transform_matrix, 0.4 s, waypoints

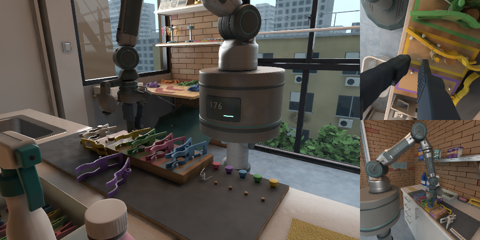R 418 -221 72, 0 0 -100, 100 -2 0, 19. Base. Camera 967 414 347, -76 -58 -28, -60 80 -3
matrix: 0.016 1.000 -0.004 0.418 1.000 -0.016 -0.004 -0.221 -0.004 -0.004 -1.000 0.072; gripper: 0.019
base: 0.000 0.000 0.000

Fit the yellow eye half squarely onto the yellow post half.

matrix: -0.080 0.997 0.004 0.423 0.997 0.080 -0.003 -0.228 -0.004 0.004 -1.000 0.089
